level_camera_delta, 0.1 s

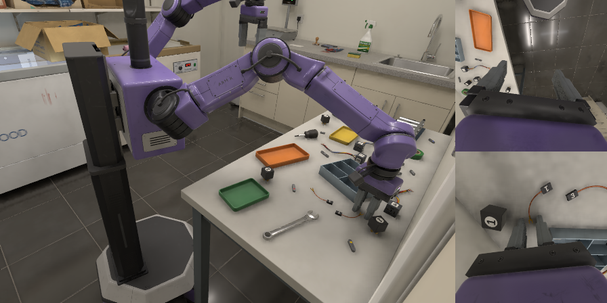R 386 477 507, 0 100 0, -60 0 80, 23. L 90 163 978, 0 100 0, -50 0 87, 94. Base. Camera 489, 3 53 85, 100 -5 0

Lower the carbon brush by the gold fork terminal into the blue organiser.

R500501500500500500497 L500500500 B500500500
